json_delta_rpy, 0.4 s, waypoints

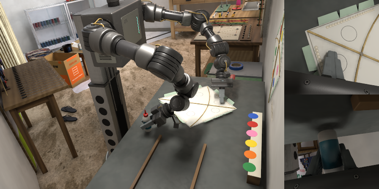R 266 -315 50, -82 -20 -53, 25 -97 -1, 35. L 598 -1 16, 7 -57 -82, -99 -12 0, 0. Base. Camera 651 -1077 713, -38 78 -50, 92 36 -14

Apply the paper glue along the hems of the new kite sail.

{"right": {"position": {"x": 1.1, "y": -1.3, "z": -15.2}, "rotation": {"roll": -0.4, "pitch": 0.0, "yaw": 0.5}, "grip": 0.00}, "left": {"position": {"x": -0.5, "y": -0.1, "z": -2.1}, "rotation": {"roll": 0.1, "pitch": 0.0, "yaw": 0.0}}}
